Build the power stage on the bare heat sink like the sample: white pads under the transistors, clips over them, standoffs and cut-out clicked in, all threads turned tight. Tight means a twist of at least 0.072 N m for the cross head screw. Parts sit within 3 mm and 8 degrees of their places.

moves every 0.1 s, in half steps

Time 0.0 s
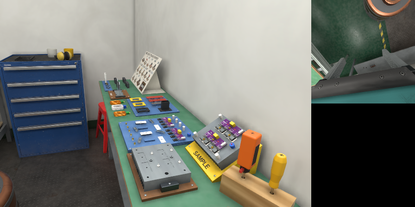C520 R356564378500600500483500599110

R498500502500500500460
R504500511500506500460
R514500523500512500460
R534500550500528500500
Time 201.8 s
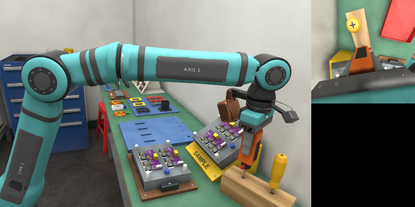C520 R570588387500600500426500432042

R497522500
hold
hold
R499498499500500500522
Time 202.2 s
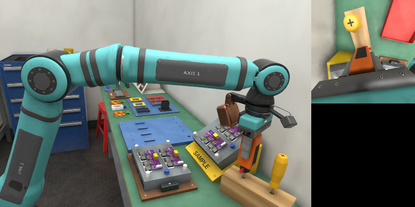C520 R570590387500600500426500432042

hold
hold
hold
R497494500
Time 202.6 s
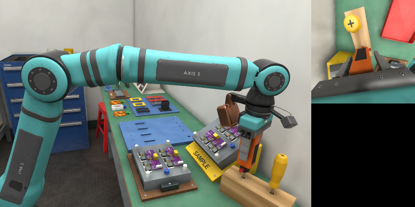C520 R570590387500600500426500432064

R497480500
R497456500
R496416499
R496382499
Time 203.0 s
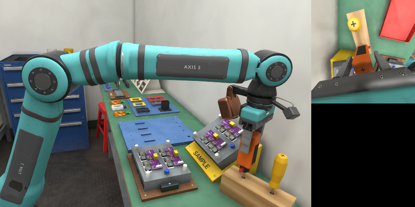C520 R570582387500600500426500432064

R496366499
R499372499
R499402499
R499432499
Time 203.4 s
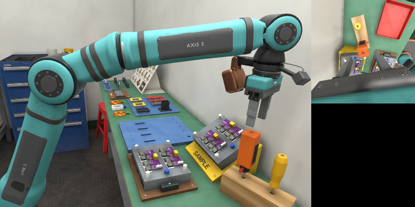C520 R570563387500600500426500432064

R496464499
hold
hold
hold
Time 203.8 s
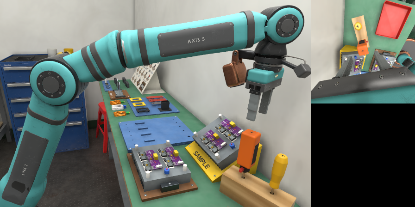C520 R570559387500600500426500432064

hold
hold
hold
R497496500
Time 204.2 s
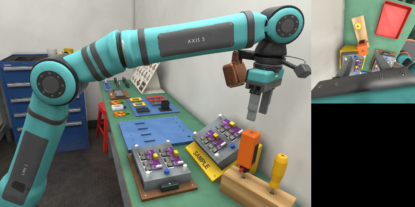C520 R570559387500600500426500432064

hold
hold
hold
hold
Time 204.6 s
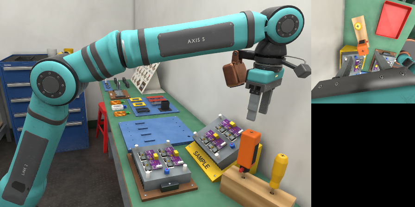C520 R570559387500600500426500432064

done
